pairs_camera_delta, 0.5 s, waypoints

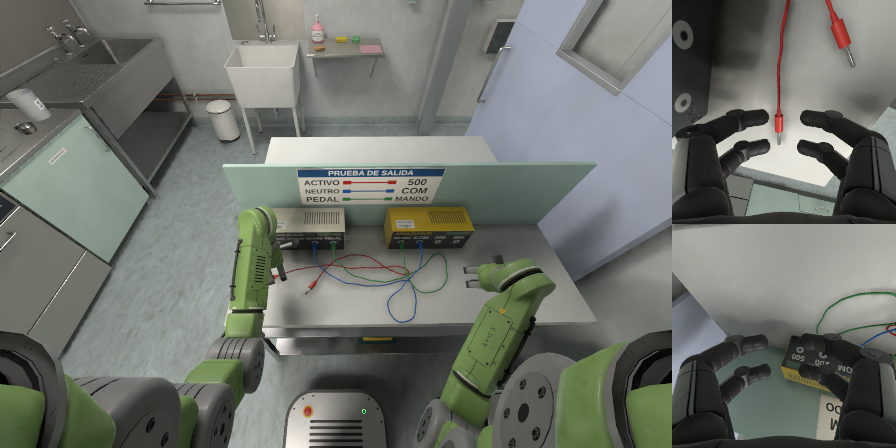R 426 140 710, 32 12 94, -94 14 30, 30, tips 18 -23 130, 18 23 130, -18 23 131, -18 -23 131. L -195 153 831, 0 61 79, 33 75 -58, 30, tips 19 23 131, 18 -23 131, -18 -23 131, -18 23 131. Base. Head 0 52. Camera 807, 0 -61 -79

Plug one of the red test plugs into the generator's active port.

R: position x=-1 y=+0 z=+0 grip=-1 index index_x=+0 index_y=+0 index_z=+0 middle middle_x=+0 middle_y=+0 middle_z=+0 ring ring_x=+0 ring_y=+0 ring_z=+0 | L: position x=-5 y=+30 z=+49 rotation rx=-0.2 ry=-0.5 rz=-0.6 grip=-30 thumb thumb_x=+0 thumb_y=-10 thumb_z=-3 index index_x=+0 index_y=+12 index_z=-6 middle middle_x=+0 middle_y=+13 middle_z=-6 ring ring_x=+0 ring_y=-13 ring_z=-6 | base forward=+0 left=+0 turn_left=+0.0
